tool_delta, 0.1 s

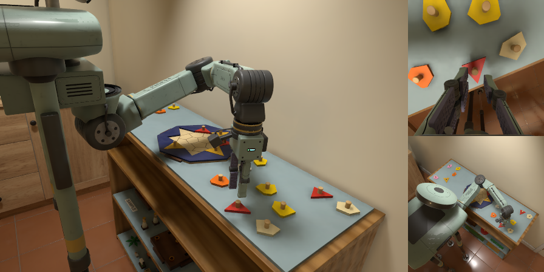R 106 375 552, 0 100 0, 16 0 -99, 26. Base. Camera 457, 2 41 91, 100 -5 0

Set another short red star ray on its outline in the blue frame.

R500499519500500502500 B500500500
